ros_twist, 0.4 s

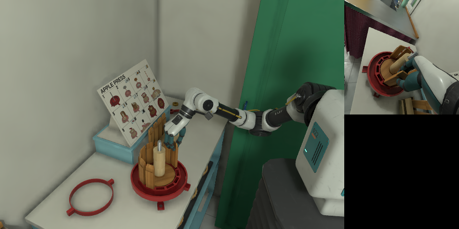R 452 -309 1028, 2 2 -100, 77 64 3, 6, tips 15 36 124, 23 58 125, 6 58 125, -10 41 57, -19 37 56. Base. Camera 432 523 1727, 4 -84 -55, -100 -7 3

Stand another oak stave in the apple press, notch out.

twist: {linear: {x: -0.001, y: -0.002, z: -0.009}, angular: {x: 0.00, y: 0.00, z: 0.02}}
gripper: {position: 0.000}
thumb: {thumb_x: 0.000, thumb_y: 0.000, thumb_z: 0.000}
index: {index_x: 0.000, index_y: 0.000, index_z: 0.000}
middle: {middle_x: 0.000, middle_y: 0.000, middle_z: 0.000}
ring: {ring_x: 0.000, ring_y: 0.000, ring_z: 0.000}
little: {little_x: 0.000, little_y: 0.000, little_z: 0.000}
cmd_vel: {linear: {x: 0.000, y: 0.000}, angular: {z: 0.000}}
